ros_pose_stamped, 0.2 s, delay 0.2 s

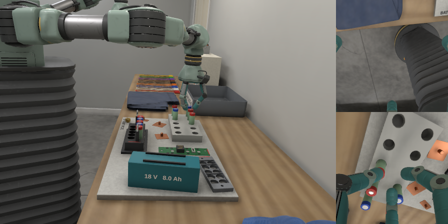R 567 -311 120, 0 0 -100, -85 52 1, 30, tips 0 -23 146, 20 11 147, -20 11 147. L 440 103 330, 0 0 -100, 0 -100 0, 142, tips 0 82 147, 71 -41 147, -71 -41 147. Base. Camera 60 -1074 379, 46 83 -30, 88 -47 6
right_pose: {position: {x: 0.5667, y: -0.3107, z: 0.1196}, orientation: {x: 0.487, y: -0.873, z: -0.003, w: 0.001}}
right_gripper: {position: 0.0297}
right_thumb: {thumb_x: 0.0000, thumb_y: -0.0229, thumb_z: 0.1465}
right_index: {index_x: 0.0201, index_y: 0.0113, index_z: 0.1466}
right_middle: {middle_x: -0.0197, middle_y: 0.0112, middle_z: 0.1466}
left_pose: {position: {x: 0.4403, y: 0.1031, z: 0.3305}, orientation: {x: -1.000, y: 0.000, z: 0.001, w: 0.000}}
left_gripper: {position: 0.1421}
left_thumb: {thumb_x: 0.0000, thumb_y: 0.0820, thumb_z: 0.1466}
left_index: {index_x: 0.0711, index_y: -0.0410, index_z: 0.1465}
left_middle: {middle_x: -0.0711, middle_y: -0.0410, middle_z: 0.1465}
base: {forward: 0.0000, left: 0.0000, turn_left: 0.000}

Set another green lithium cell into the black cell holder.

right_pose: {position: {x: 0.5911, y: -0.3028, z: 0.1078}, orientation: {x: 0.541, y: -0.841, z: 0.000, w: -0.001}}
right_gripper: {position: 0.0299}
right_index: {index_x: 0.0202, index_y: 0.0113, index_z: 0.1466}
right_middle: {middle_x: -0.0198, middle_y: 0.0112, middle_z: 0.1466}
left_pose: {position: {x: 0.4405, y: 0.1033, z: 0.3304}, orientation: {x: -1.000, y: 0.000, z: 0.001, w: 0.000}}
base: {forward: 0.0000, left: 0.0001, turn_left: 0.000}
